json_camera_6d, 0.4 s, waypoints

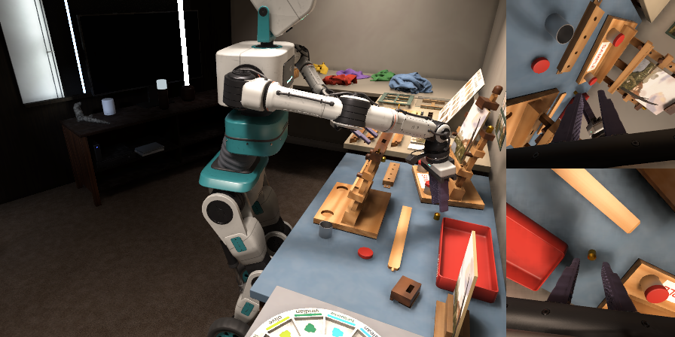R 605 114 1192, 26 87 43, -5 -43 90, 40. L 467 -121 1454, 63 68 -38, 75 -66 6, 28. Base. Camera 669, -1 -90 -43
{"right": {"position": [0.605, 0.114, 1.192], "rotation": [-0.963, 0.261, 0.066, -0.054, -0.428, 0.902], "gripper": 0.040}, "left": {"position": [0.467, -0.121, 1.454], "rotation": [0.209, 0.317, 0.925, 0.751, -0.658, 0.056], "gripper": 0.028}, "base": [0.000, 0.000, 0.000]}

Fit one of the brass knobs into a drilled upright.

{"right": {"position": [0.604, 0.150, 1.211], "rotation": [-0.964, 0.257, 0.074, -0.045, -0.428, 0.903], "gripper": 0.040}, "left": {"position": [0.467, -0.121, 1.454], "rotation": [0.209, 0.317, 0.925, 0.751, -0.658, 0.056], "gripper": 0.028}, "base": [0.000, 0.000, 0.000]}
